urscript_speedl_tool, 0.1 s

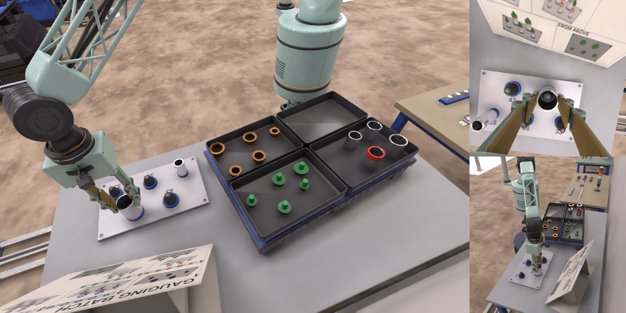R -376 568 320, 0 100 0, -94 0 -33, 54. Base. Camera 666, -6 77 64, 100 7 0

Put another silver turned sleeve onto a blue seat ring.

speedl(in_tool([0.000, 0.000, 0.000, 0.00, 0.00, 0.00]), a=5)
rq_move(156)
set_base([0.000, 0.000, 0.00])
